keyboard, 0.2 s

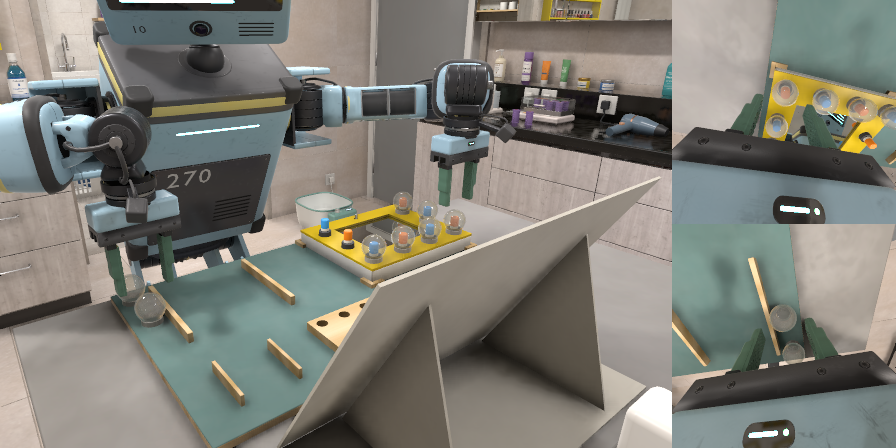R -277 338 642, 0 100 0, -77 0 -63, 57. L 232 303 918, 1 100 0, -80 1 -61, 57. Base. Camera 420, 0 37 93, 100 0 0

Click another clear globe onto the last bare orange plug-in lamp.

R> d2 f12 s1
